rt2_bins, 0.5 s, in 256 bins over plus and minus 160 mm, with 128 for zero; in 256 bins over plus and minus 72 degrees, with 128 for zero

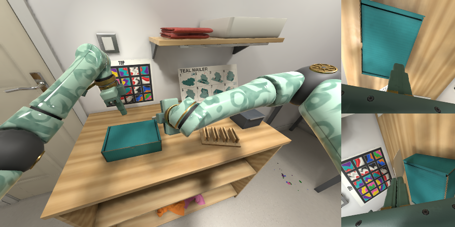R 577 -84 168, 82 16 -55, -56 0 -83, 0. L 650 69 167, 0 -19 -98, 100 0 0, 0. Base. Head -15 36. Camera 216 -22 446, 78 -21 -59, -26 -97 0

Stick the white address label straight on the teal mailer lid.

0 129 209 125 127 121 128 255 128 128 128 128 128 128 255 128 128 128 128 128
